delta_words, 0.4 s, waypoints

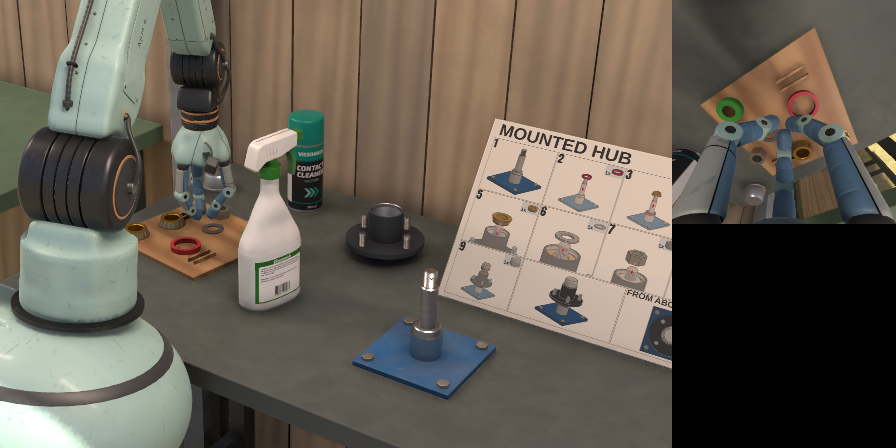R -201 782 1677, 0 100 0, -98 0 22, 8, tips 0 -14 146, 9 6 147, -9 6 147. Base. Camera 856, 1 43 90, 100 -2 0

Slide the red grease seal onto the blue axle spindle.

R right 0 close 8t500503501i499499500m501499500
